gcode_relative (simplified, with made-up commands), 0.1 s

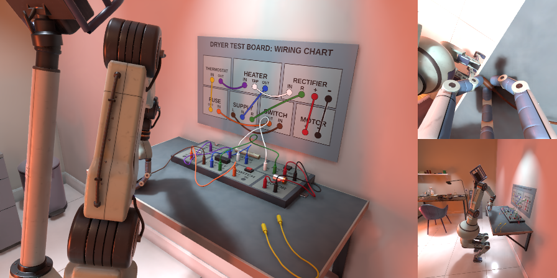R 229 257 17, -27 -1 -96, 96 3 -27, 15, tips 0 -17 146, 13 7 147, -13 7 147. Base. Camera -260 -480 505, 71 61 -36, 65 -76 1

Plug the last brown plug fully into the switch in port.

G91 G1 X-0.1 Y0.2 Z-0.9 A0.2 B1.8 C0.0 S11.2
M100 (index) 2.6 1.2 0.2
M100 (middle) 1.6 -0.3 0.2
